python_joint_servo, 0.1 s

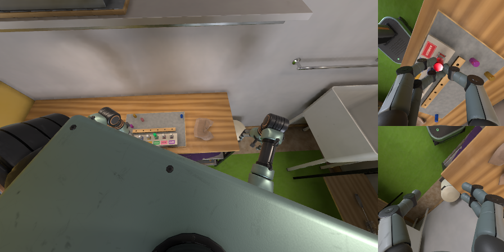R joints 7 -5 95 -5 -102 -72, 453 -206 163, 0 0 -100, 32 95 0, 80, tips 0 -49 146, 12 48 146, -12 48 146. L joints -36 55 101 50 -60 -117, 251 475 102, 0 0 -100, 60 80 0, 0, tips 0 10 143, 12 -16 147, -12 3 141. Torso joints 923. Base. Head 22 64. Camera 108 23 865, 40 16 -90, 37 -93 0
right.servo_j([0.118, -0.094, 1.662, -0.091, -1.778, -1.256])
right.gripper.move(0.080)
right.move_thumb(0.000, -0.049, 0.146)
right.move_index(0.012, 0.048, 0.146)
right.move_middle(-0.012, 0.048, 0.146)
left.servo_j([-0.635, 0.964, 1.763, 0.869, -1.052, -2.041])
left.gripper.move(0.000)
left.move_thumb(0.000, 0.010, 0.143)
left.move_index(0.012, -0.016, 0.147)
left.move_middle(-0.012, 0.003, 0.141)
torso.move(0.923)
base.move(0.000, 0.000, 0.000)
head.move(0.382, 1.124)

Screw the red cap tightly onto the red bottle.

right.move_middle(-0.012, 0.049, 0.146)
left.servo_j([-0.634, 0.961, 1.762, 0.865, -1.052, -2.041])
left.move_thumb(0.000, 0.011, 0.143)
left.move_index(0.012, -0.015, 0.147)
left.move_middle(-0.012, 0.002, 0.141)
base.move(0.000, 0.000, -0.001)
head.move(0.381, 1.124)
